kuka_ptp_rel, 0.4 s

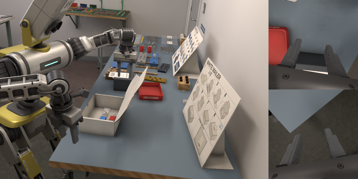R joints 113 60 -102 110 110 -85 -39, 408 -225 139, 1 18 -98, 100 -3 0, 44. L joints 130 90 -108 133 106 -105 -23, 278 336 145, 1 -1 -100, -93 -37 -1, 46. Torso joints 357. Base. Camera 936 -789 677, -42 80 -43, 87 49 7

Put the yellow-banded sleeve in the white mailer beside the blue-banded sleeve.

R: PTP_REL {A1 0.05, A2 0.01, A3 0.02, A4 0.09, A5 0.01, A6 -0.02, A7 0.08}
L: PTP_REL {A1 -5.38, A2 -2.31, A3 0.14, A4 -18.27, A5 -8.69, A6 8.57, A7 6.75}
